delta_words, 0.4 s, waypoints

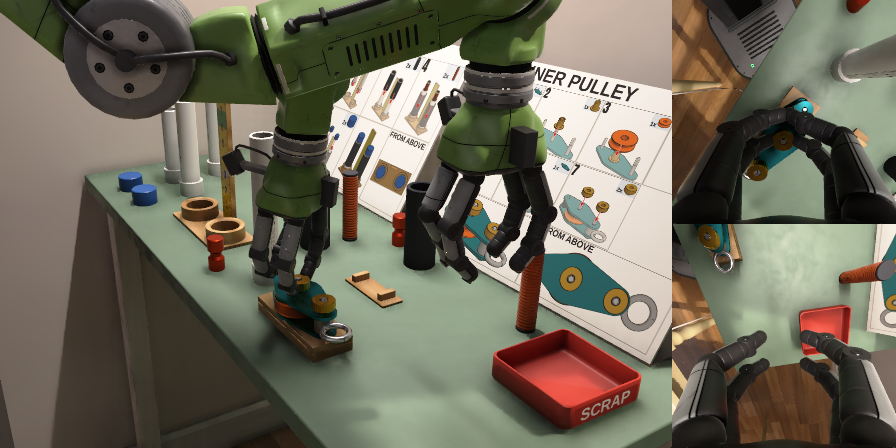R 141 295 624, 0 100 0, 92 0 38, 36, tips 19 -26 147, 18 26 147, -18 26 146, -18 -26 147. L -59 389 769, -12 99 6, 40 0 92, 0, tips 18 6 143, 18 -3 142, -18 -18 146, -18 17 146. Base. Camera 455, 0 39 92, 100 0 0

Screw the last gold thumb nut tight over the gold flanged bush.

R right 0 tipaway 0t500500500i500500500m500500500r500500500 L right 1 away 3 cw 11t500477484i500532476m500546468r500454468 B500500500
